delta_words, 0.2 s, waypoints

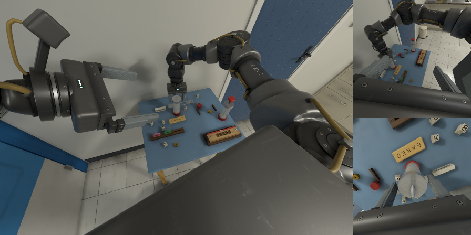R 1 543 552, 0 100 0, -100 0 -9, 74. L -80 180 196, 68 50 54, 48 25 -84, 110. Camera 678, 0 80 60, 100 0 0

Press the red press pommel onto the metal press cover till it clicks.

R up 22 L right 0
